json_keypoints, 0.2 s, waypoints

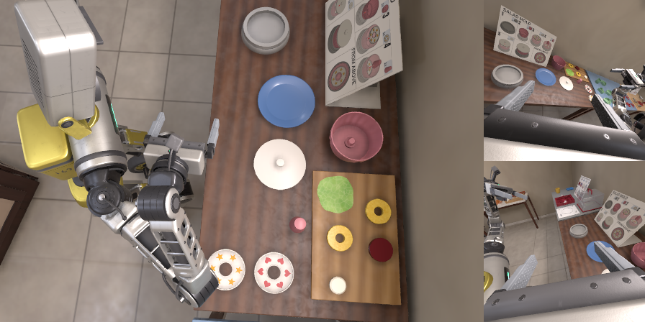R 303 -155 421, 43 80 -43, 89 -46 4, 110. L 305 293 435, 61 -70 -37, -60 -71 36, 110. Base. Camera 330 -441 1109, 8 23 -97, 94 -33 -1
{"right": {"points": [251.4, -250.6, 472.5, 245.2, -125.5, 418.5, 360.7, -184.9, 424.0]}, "left": {"points": [232.5, 377.5, 479.5, 265.9, 247.0, 458.0, 344.5, 339.4, 411.4]}, "base": [0.0, 0.0, 0.000]}

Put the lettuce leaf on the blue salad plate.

{"right": {"points": [250.6, -250.6, 472.8, 244.6, -125.4, 418.7, 360.0, -185.0, 424.4]}, "left": {"points": [232.1, 377.5, 479.6, 265.4, 246.9, 458.1, 344.1, 339.4, 411.6]}, "base": [24.4, 1.7, 0.091]}
